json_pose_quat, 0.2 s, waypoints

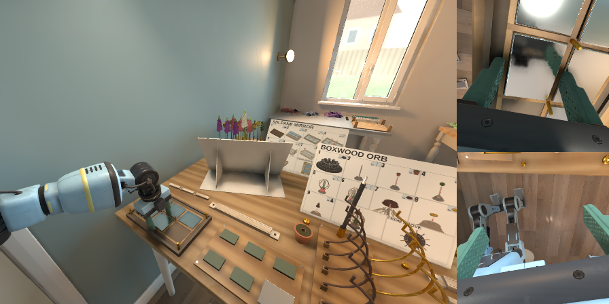R 307 -304 375, 0 0 -100, 0 -100 0, 110. L 558 399 22, 7 -2 -100, 97 -25 8, 64. Base. Head 17 26. Camera 221 27 514, 86 26 -44, 29 -96 0
{"right": {"position": [0.307, -0.304, 0.375], "rotation": [0.000, 1.000, -0.001, 0.000], "gripper": 0.110}, "left": {"position": [0.558, 0.399, 0.022], "rotation": [0.031, 0.790, 0.612, 0.023], "gripper": 0.064}, "base": [0.000, 0.000, 0.000], "head": [0.296, 0.452]}

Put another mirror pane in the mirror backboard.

{"left": {"position": [0.558, 0.399, 0.045], "rotation": [0.032, 0.790, 0.612, 0.024]}, "head": [0.294, 0.451]}
